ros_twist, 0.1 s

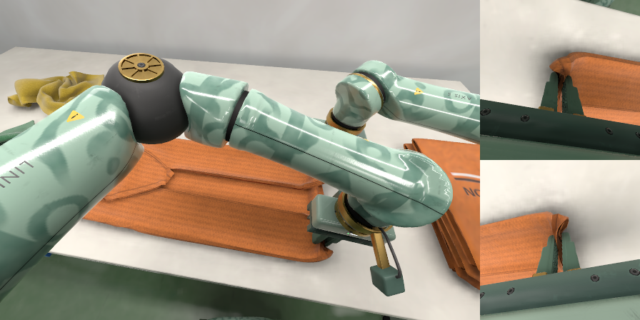R 498 -189 835, 1 10 -100, -19 -98 -10, 8. L 320 -159 834, 2 9 -100, 20 98 9, 8. Base. Head 0 52. Camera 200 -1 1236, 61 0 -79, 0 -100 0

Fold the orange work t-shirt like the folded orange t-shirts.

right_twist: {linear: {x: 0.007, y: 0.045, z: 0.104}, angular: {x: -0.08, y: 0.03, z: 0.00}}
right_gripper: {position: 0.005}
left_twist: {linear: {x: 0.007, y: 0.044, z: 0.104}, angular: {x: -0.04, y: 0.04, z: 0.00}}
left_gripper: {position: 0.005}
cmd_vel: {linear: {x: 0.000, y: 0.000}, angular: {z: 0.00}}
head: {pan: 0.00, tilt: 0.00}
